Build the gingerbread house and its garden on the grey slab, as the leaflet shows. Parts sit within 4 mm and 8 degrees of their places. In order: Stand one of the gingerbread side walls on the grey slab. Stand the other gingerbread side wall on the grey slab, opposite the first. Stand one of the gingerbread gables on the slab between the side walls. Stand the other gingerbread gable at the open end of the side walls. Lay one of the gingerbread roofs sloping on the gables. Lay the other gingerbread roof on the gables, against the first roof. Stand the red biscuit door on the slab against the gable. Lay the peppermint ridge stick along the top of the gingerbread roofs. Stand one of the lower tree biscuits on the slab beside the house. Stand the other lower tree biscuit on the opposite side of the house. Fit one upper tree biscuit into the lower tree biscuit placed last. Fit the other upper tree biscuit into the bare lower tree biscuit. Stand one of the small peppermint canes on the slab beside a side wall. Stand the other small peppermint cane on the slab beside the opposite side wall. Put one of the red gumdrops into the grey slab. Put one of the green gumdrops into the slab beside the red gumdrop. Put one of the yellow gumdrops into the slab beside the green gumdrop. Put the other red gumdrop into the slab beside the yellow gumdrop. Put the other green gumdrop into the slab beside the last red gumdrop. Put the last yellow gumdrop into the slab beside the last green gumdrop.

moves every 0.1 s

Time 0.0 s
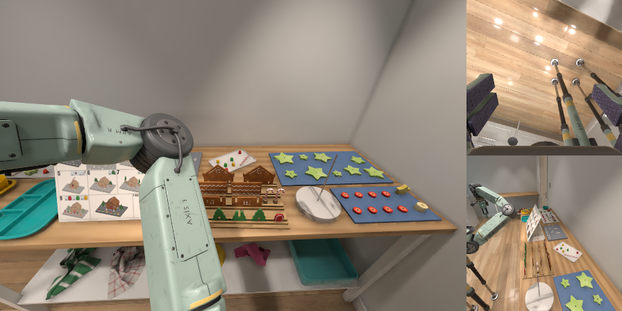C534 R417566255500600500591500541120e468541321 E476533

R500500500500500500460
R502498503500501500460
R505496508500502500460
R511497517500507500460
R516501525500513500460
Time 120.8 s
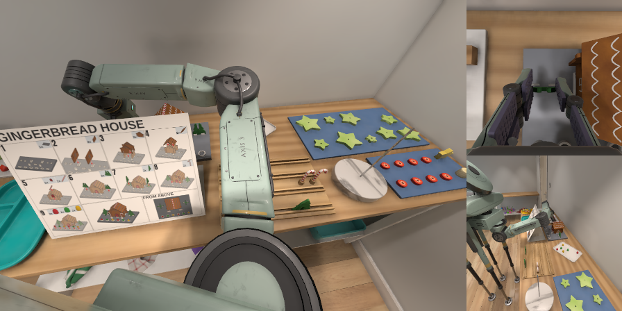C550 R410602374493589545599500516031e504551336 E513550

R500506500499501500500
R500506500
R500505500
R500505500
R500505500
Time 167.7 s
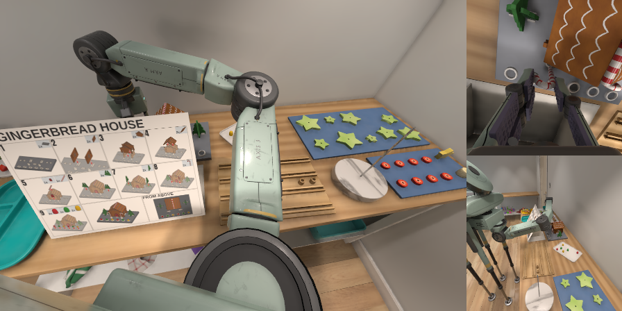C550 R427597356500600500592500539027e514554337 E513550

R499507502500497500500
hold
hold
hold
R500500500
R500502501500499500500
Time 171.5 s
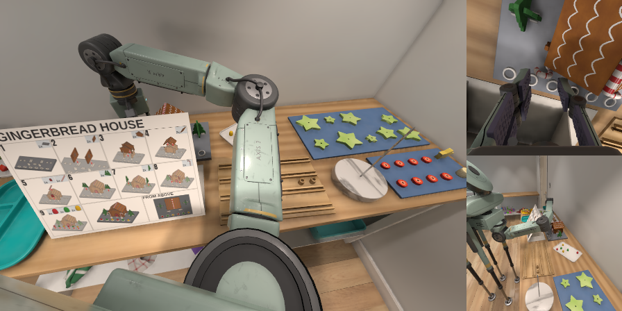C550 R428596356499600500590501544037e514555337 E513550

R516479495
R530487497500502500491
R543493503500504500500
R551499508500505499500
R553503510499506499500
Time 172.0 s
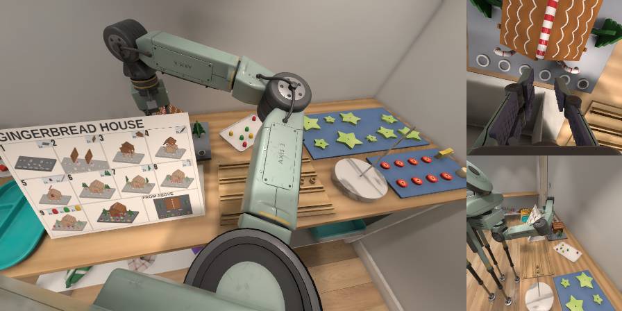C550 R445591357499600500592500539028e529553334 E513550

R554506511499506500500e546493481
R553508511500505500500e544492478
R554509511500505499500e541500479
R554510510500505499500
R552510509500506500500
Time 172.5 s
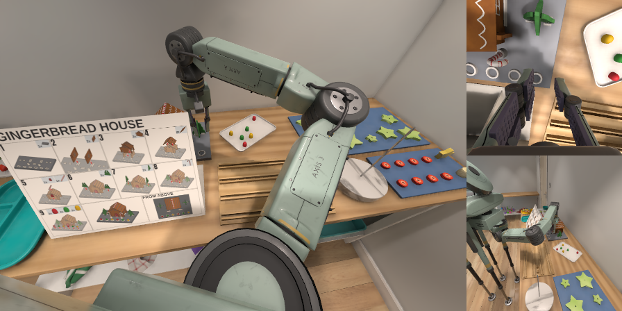C550 R477596363500600500596500528028e553553323 E513550

R553511508500506500500
R554512507500505499500
R554513506500505499500
R551514506500505499500
R547515505500505499500
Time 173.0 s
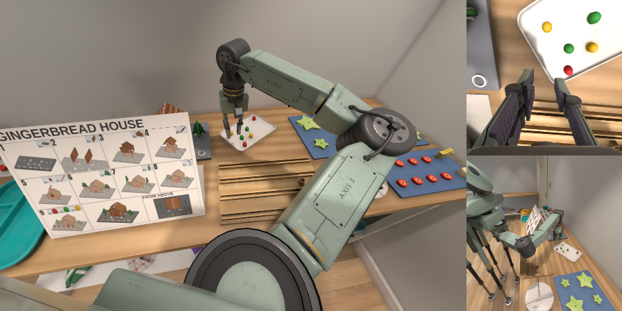C550 R505603367500600500598500519028e571559311 E513550

R539515504500504499500
R524513502500502500500
R512510501
hold
hold
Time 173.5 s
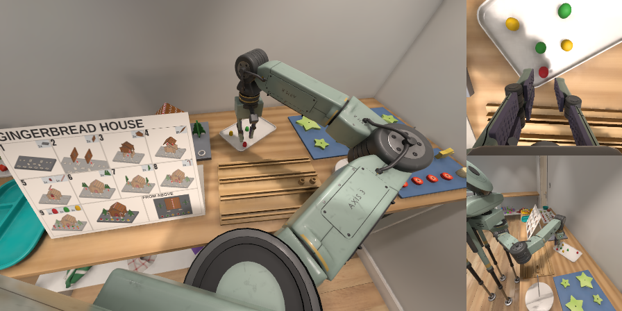C550 R514608368500600500599500516028e577563305 E513550

hold
R500500500
R500501500
R500504501
R500509501
R500515501
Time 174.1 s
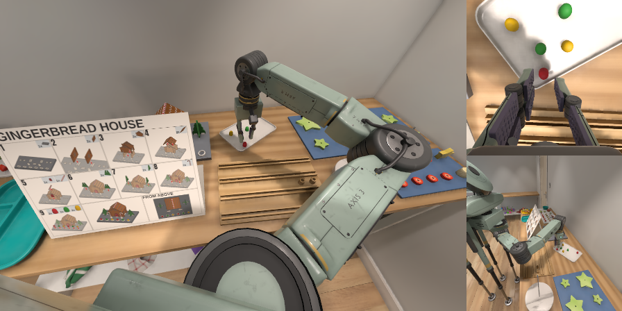C550 R514609368500600500599500516028e577564305 E513550

R500517501
R500514500500501500500
R500511500
R500509500
R500507500
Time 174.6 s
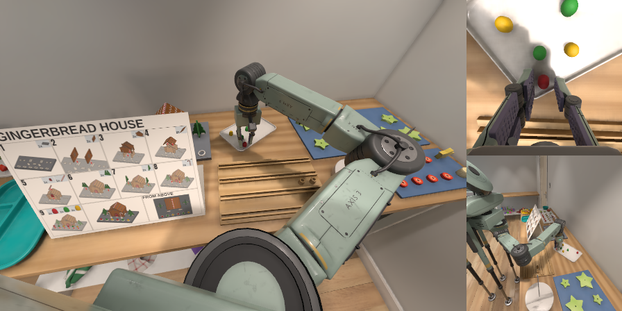C550 R514617368500600500599500515028e578567305 E513550

R500504500
hold
R500501500500500500486
hold
hold
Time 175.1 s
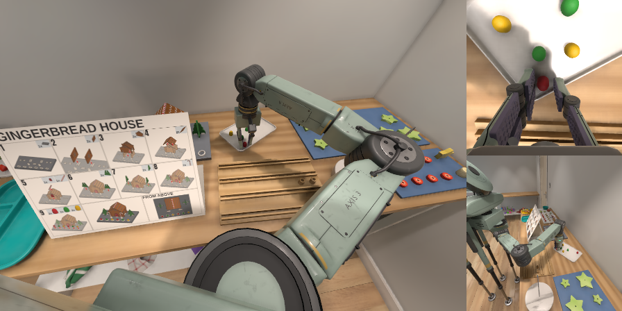C550 R514617368500600500599500515022e578568305 E513550

hold
R500499500
R500494500
R499487500
R493479500
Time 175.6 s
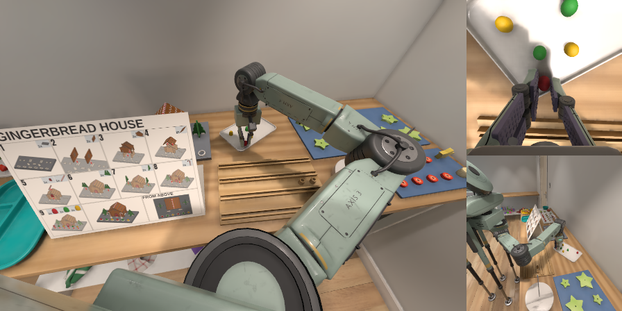C550 R514616368500600500599500515016e577566305 E513550

R485474500500501500500
R473472499500503500500
R463471498500504500500
R457471497499504500500
R455472497500504500500
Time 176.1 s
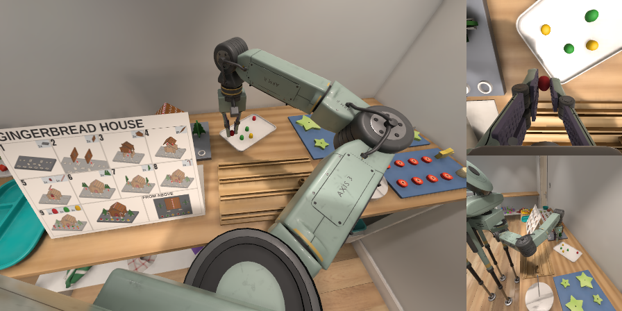C550 R498600367500600500599500510016e568557313 E513550

R455474498500504500500
R454475498500504500500
R454476497500504500500
R453477497500504500500
R452477498500504500500
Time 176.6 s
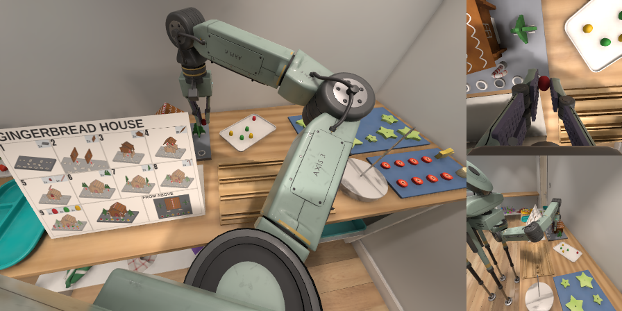C550 R474586366501600500600499502016e550547323 E513550

R451478498500505501500
R452480497500505501500
R452481497500504500500
R456485498501503500500
R461489498501503500500
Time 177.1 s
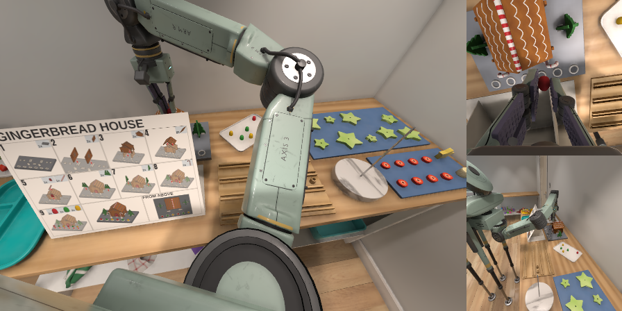C550 R450576364501600499600499495016e527540329 E513550

R474496498
R485502499500501501500
hold
hold
R500500500
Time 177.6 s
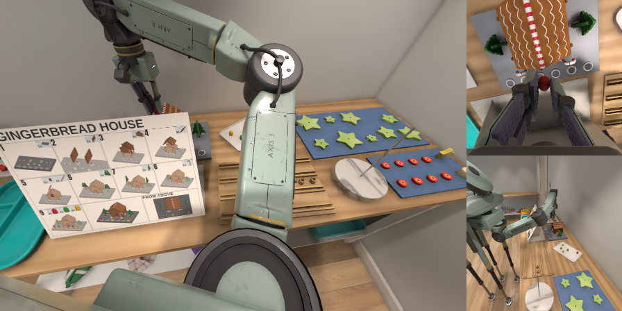C550 R440575364500600500600500492016e520539330 E513550

hold
hold
hold
B501498504
B503491516
B505481533
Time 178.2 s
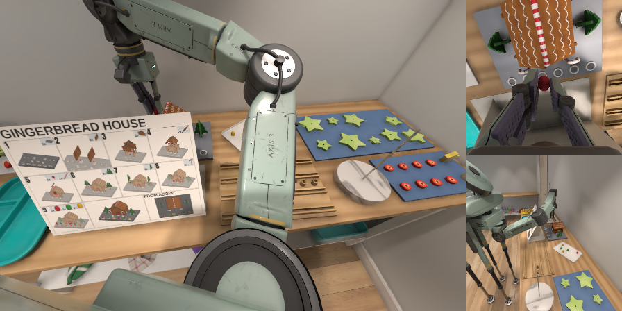C550 R440575364500600500600500493016e521539330 E513550

R501500500 B508472548
B509468555
B510467557
B509470553
B508476543
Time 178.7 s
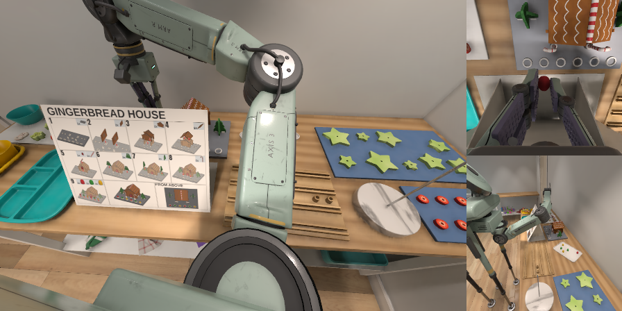C550 R440575364500600500600500493016e521539330 E513550

B504485526
hold
hold
hold
hold
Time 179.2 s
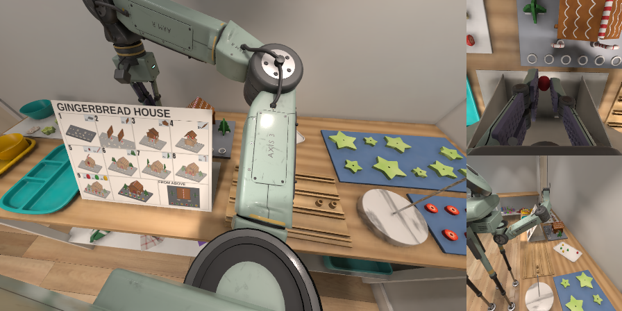C550 R440575364500600500600500493016e520539330 E513550

hold
hold
R499502505
R497505511
R494514519
R491524523
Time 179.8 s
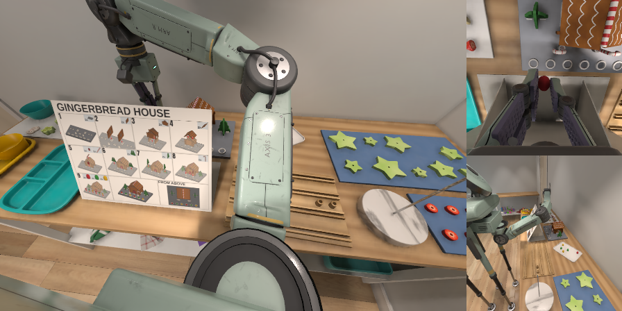C550 R439578368500600500600500493016e518541332 E513550

R489534521500501500500
R489540513
R490543499501501500500
R491543486
R493539478
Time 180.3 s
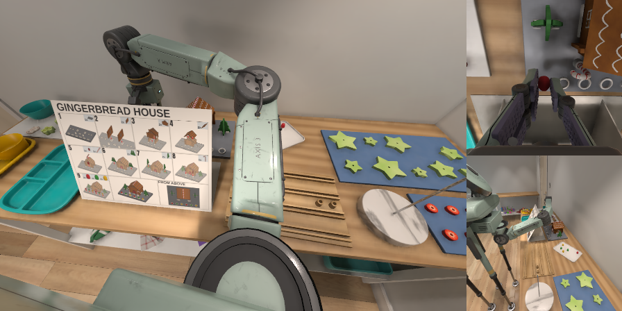C550 R433599371501600500600499491016e515551336 E513550

R495534476
R497525481500501501500
R498516489
R499507495
R499502498500500500500
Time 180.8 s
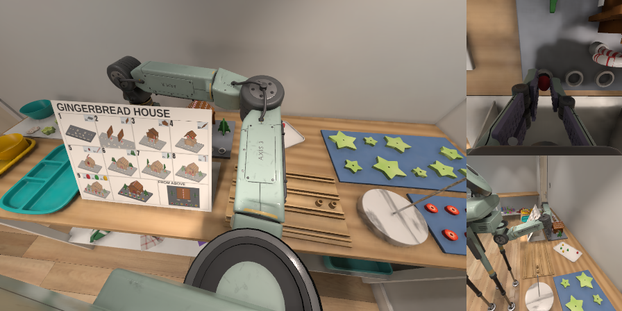C550 R432611363500600500600500490016e518556337 E513550

R500500500
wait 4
R500499501
hold
hold
hold
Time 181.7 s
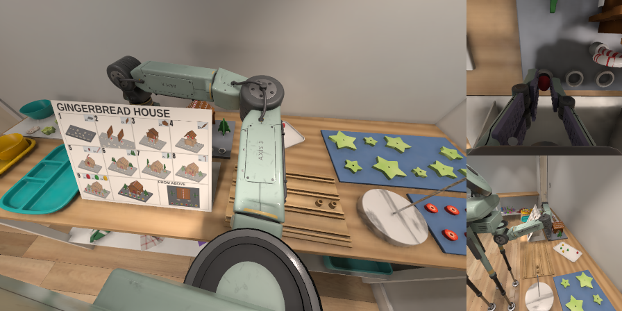C550 R432611363500600500600500490016e518556337 E513550

R500502500
R500504499500500499500
R500505499500501499500
R500505500
R500506500
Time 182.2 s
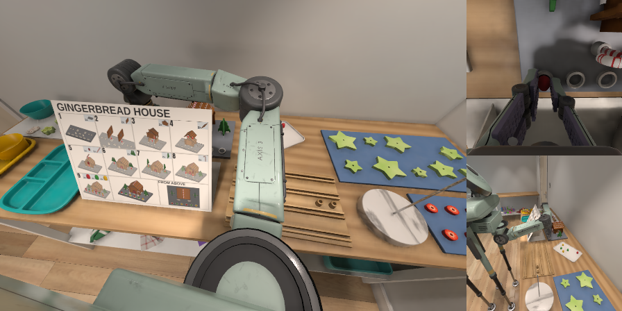C550 R432613363501600500599499489016e518556337 E513550

R500506500
R500505500
hold
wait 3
R500500500500500500508
hold
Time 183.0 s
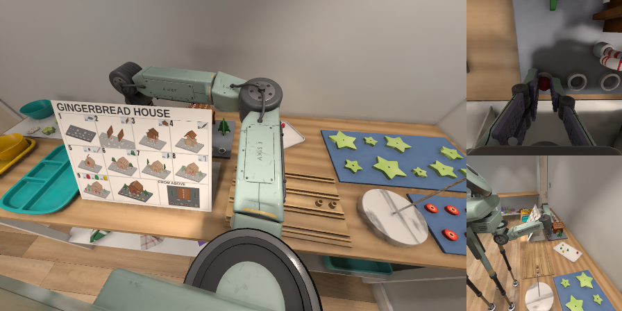C550 R431615363501600500599499489016e518557337 E513550

hold
hold
R500496500
R500490500
R503484499
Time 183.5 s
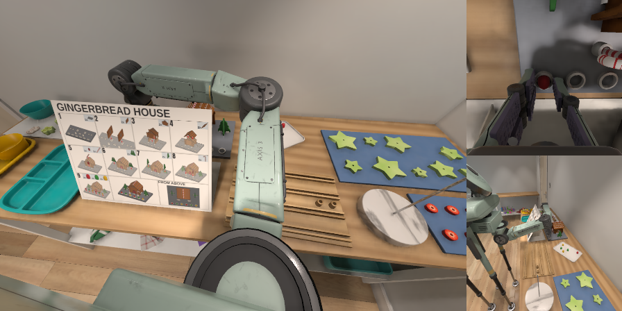C550 R432613363501600500599499489024e518556337 E513550

R509482497500501500500
R522482496500504500504
R537487496500508500500
R547492497500510500500
R552496497500511500500
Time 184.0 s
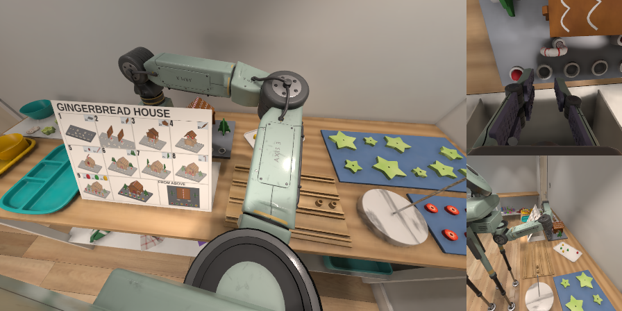C550 R446605362500600501598500480028e531552333 E513550

R554498495500511500500
R553500494499511500500
R554501493499511500500
R554502493499511500500
R554502493500511499500
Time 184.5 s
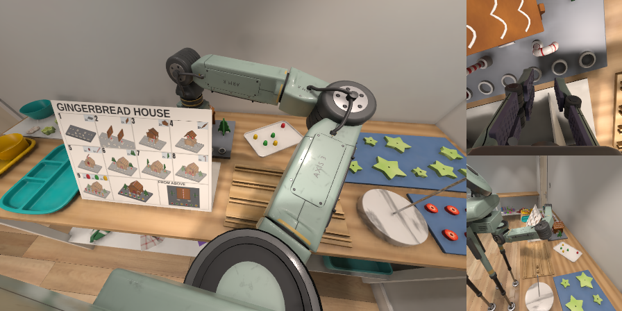C550 R472605359500600501592500462028e557552320 E513550

R554501494500511499500
R555501497500511500500e534499466
R554500500499511500500
R555500503499512500500
R553501506500512500500
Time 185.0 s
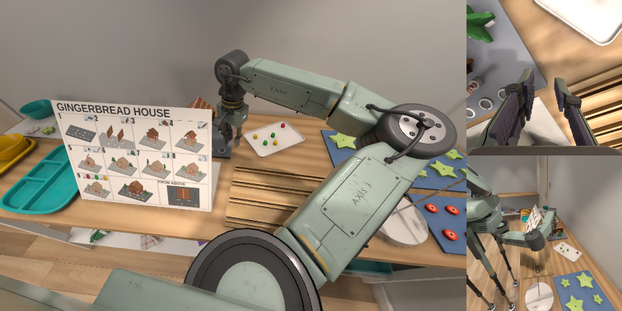C550 R504605358500600501581501442028e576552302 E513550

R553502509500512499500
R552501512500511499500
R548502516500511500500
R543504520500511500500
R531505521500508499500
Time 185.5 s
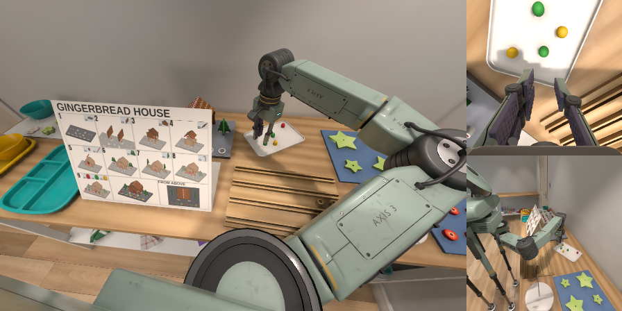C550 R529606364499600501568501427028e584555291 E513550

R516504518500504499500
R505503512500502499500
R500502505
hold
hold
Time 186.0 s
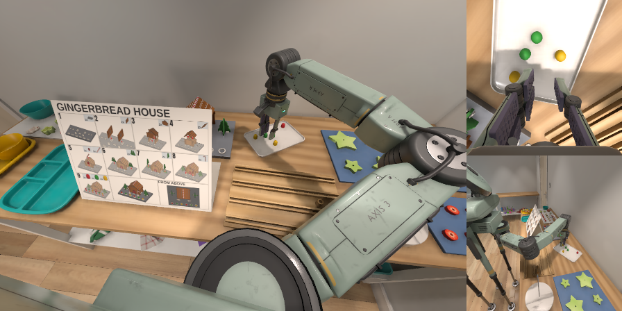C550 R536608370500600500563500423028e583556294 E513550

hold
hold
R501498506500504500500
R502496513500508500500
R502497520500512501500
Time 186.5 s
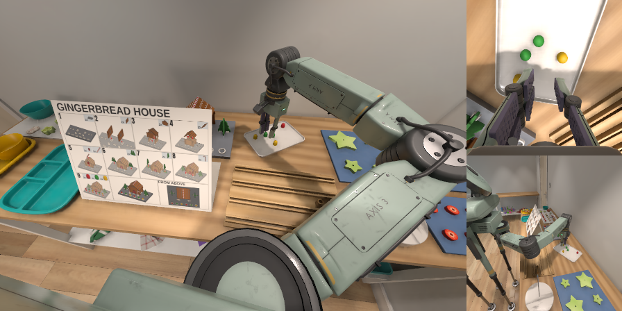C550 R536607373500600500559500419028e581555295 E513550

R503499525500515501500
R503502522500514500500
R502503516501510500500
R501502509501505500500
hold
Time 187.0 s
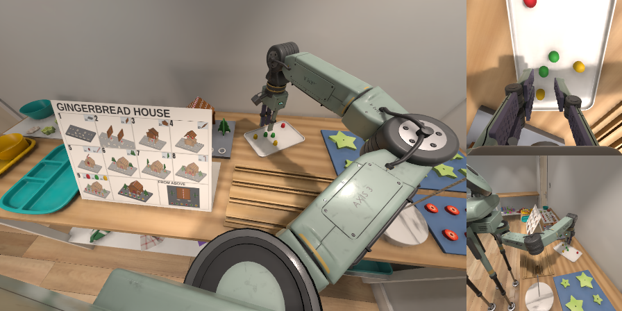C550 R537607383499600500541501409028e577556302 E513550

hold
hold
R500501500500504500500
R501502500500509499500
R501503500500513499500
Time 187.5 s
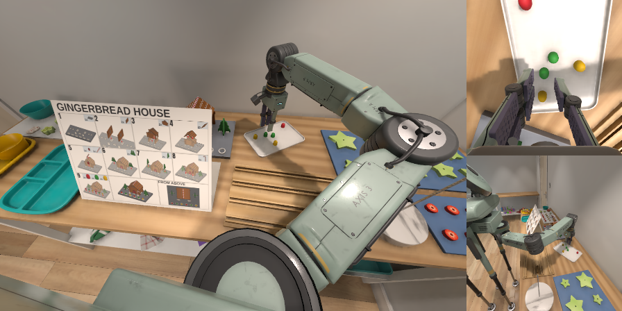C550 R537608383500600501533500406028e577555302 E513550

R500505500500515500500
R500511499500513500500
R501516499500510500500
R501517500
R500514500
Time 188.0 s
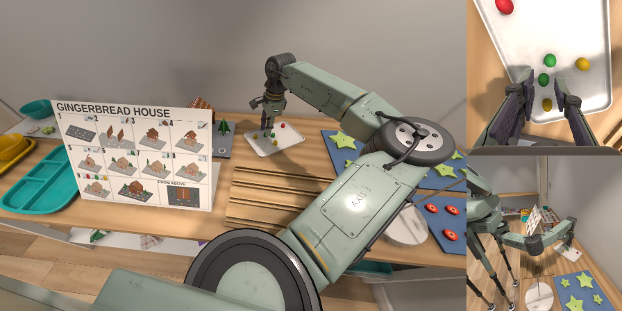C550 R537614383500600501516500401028e578557302 E513550

R500511500500500500500
R500508500
hold
R500501500
R500500500500500500486
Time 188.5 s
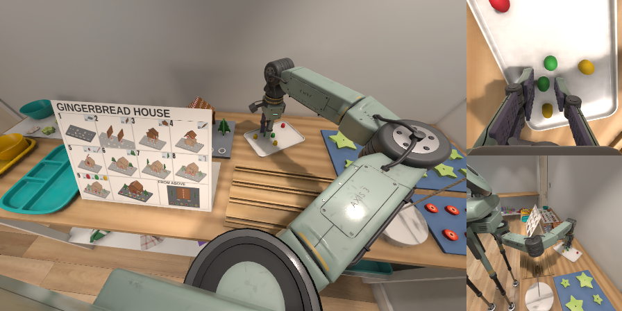C550 R537618383500600501516500401028e578559302 E513550

hold
hold
hold
R500499500
R500493500
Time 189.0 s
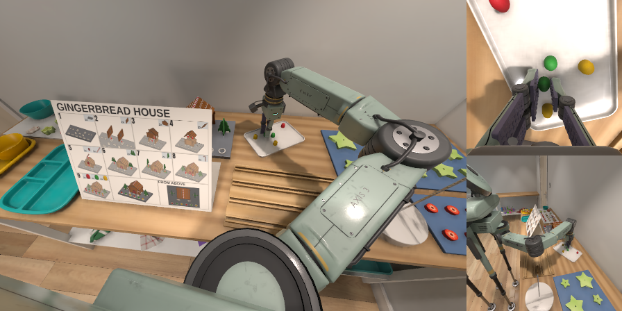C550 R537618383500600500516500401016e578559302 E513550

R499486499
R495481494500498500500
R489481487500495500500
R477483479500490500500
R467487473500485500500
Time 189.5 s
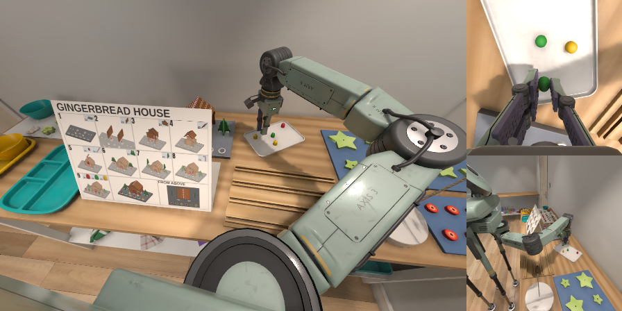C550 R530608376500600501527501404016e578554299 E513550

R460491471499481500500
R459495472499481500500
R457498475499481500500
R456499478500481500500
R455500482500481500500
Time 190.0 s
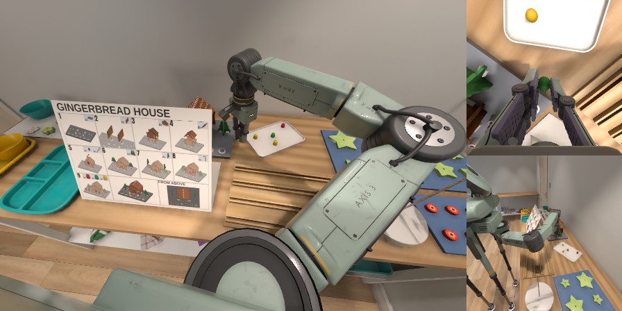C550 R508606362501600501559500419016e576552302 E513550

R453500484499480500500
R453499489499480501500
R453498494499481501500
R452497498500481500500
R450497502500481500500
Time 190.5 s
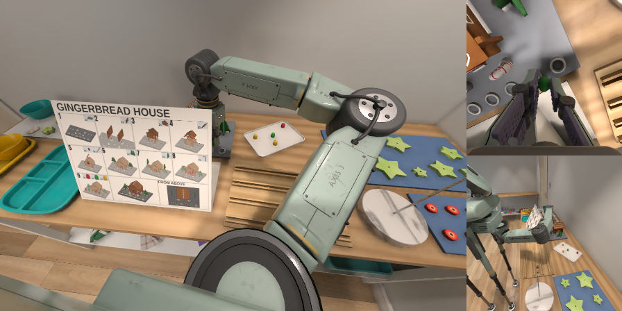C550 R482605358501600501584499446016e563551315 E513550

R450499505500481500500
R450501507500481501500
R448503508500481501500
R448506508500481500500
R451510506500482500500
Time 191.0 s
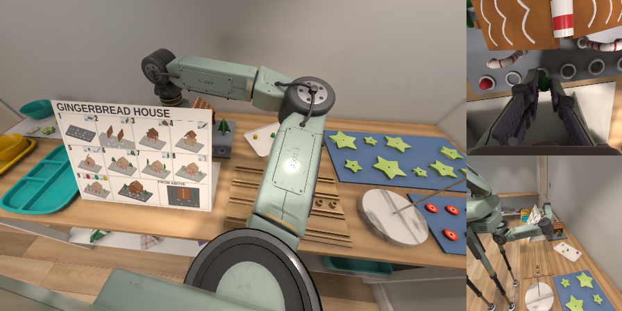C550 R454607361501600500598499478016e541553330 E513550

R458512504501485501500
R472512502501491501500
R485510500501496501500
R495506500
hold
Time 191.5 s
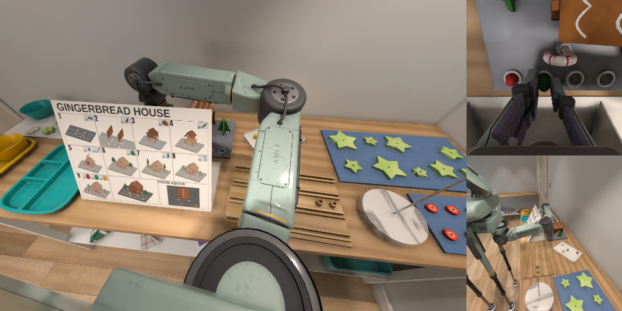C550 R443611362501600501600499490016e529556335 E513550

hold
hold
R500502500
R500503500500500501500
R500504500
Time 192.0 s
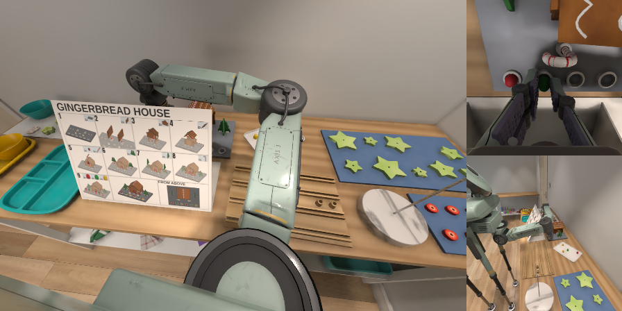C550 R444612362499600501599501490016e530557335 E513550

R500504500
R500505500
R500504500
R500502500
hold
hold
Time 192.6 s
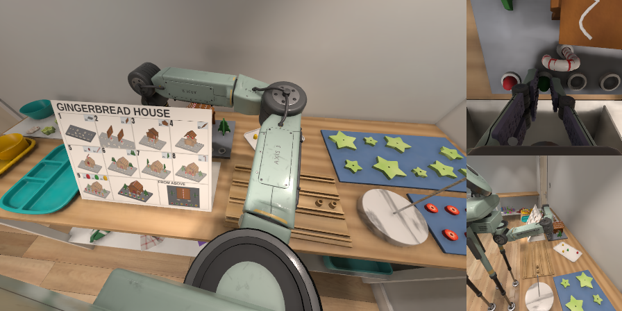C550 R444614362499600501599501490016e530558335 E513550

R500500500500500500508
hold
hold
hold
R500496500
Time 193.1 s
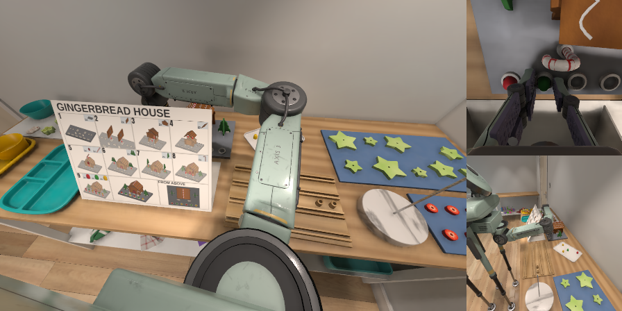C550 R444614362499600501599501490024e530558335 E513550

R501489500
R504483499
R511480498
R523479498500500500504
R537479501
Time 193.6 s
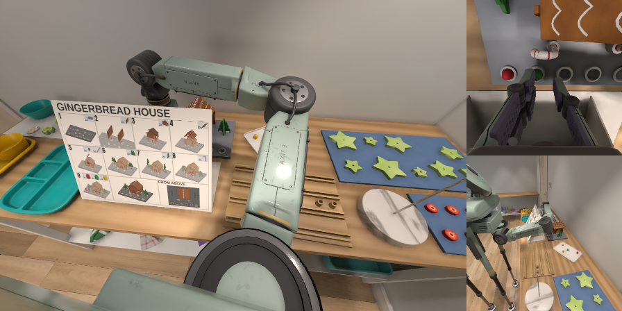C550 R447607361499600501599501490024e534554333 E513550

R547480504
R550480506499500500500
R551480507
R552482506
R553485506
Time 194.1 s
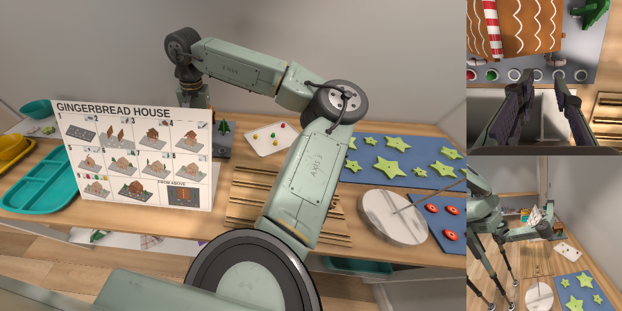C550 R475595364499600501599501490028e554552322 E513550

R552489505
R554492505
R554496504
R554499505
R553503505e523495472
